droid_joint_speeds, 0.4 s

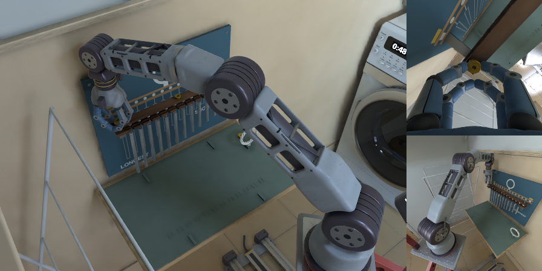R joints 17 45 55 0 80 167, 933 -201 355, 0 0 -100, -100 5 -1, 18, tips 19 -17 146, 18 17 146, -18 5 142, -18 -6 142. Torso joints 459. Base. Camera 505 582 1165, 14 -69 -71, -98 -19 -1

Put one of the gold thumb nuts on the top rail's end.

[0.01, -0.05, 0.09, 0.01, -0.04, -0.90, 0.84, 0.000, -0.033, 0.012, 0.000, 0.046, 0.018, 0.000, 0.023, 0.010, 0.000, -0.023, 0.010, 0.000, 0.000, 0.000, 0.000]
